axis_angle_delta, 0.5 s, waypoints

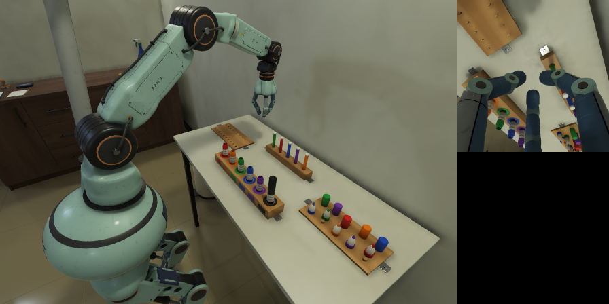R 582 137 187, -1 1 -100, 50 -87 -1, 21, tips 0 -18 147, 16 9 147, -16 9 147. Base. Camera 13 -573 609, 39 72 -58, 87 -49 -2

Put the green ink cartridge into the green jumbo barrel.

position: 0.0 -0.1 -0.1; gripper: 2.1; thumb: 0.0 0.0 0.0; index: 0.0 0.0 0.0; middle: 0.0 0.0 0.0
base: 1.7 -5.0 -0.1
